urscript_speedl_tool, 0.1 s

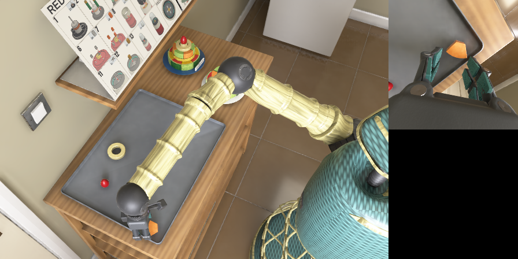R -153 1135 369, 1 100 1, 5 1 -100, 58. Camera 2036, 1 84 54, 100 -1 0

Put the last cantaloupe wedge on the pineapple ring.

speedl(in_tool([-0.002, 0.000, 0.011, 0.00, 0.00, 0.00]), a=5)
rq_move(123)
